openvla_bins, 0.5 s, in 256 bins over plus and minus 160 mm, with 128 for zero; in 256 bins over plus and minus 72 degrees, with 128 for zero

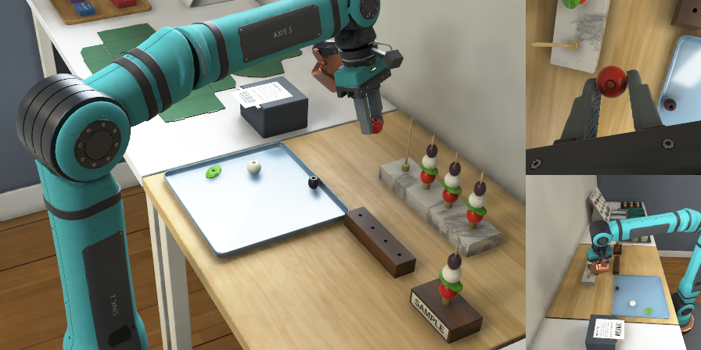R 202 -95 1359, 23 89 39, -62 45 -64, 27. Camera 834, 0 -82 -57

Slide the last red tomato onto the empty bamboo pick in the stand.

169 99 133 129 154 147 58
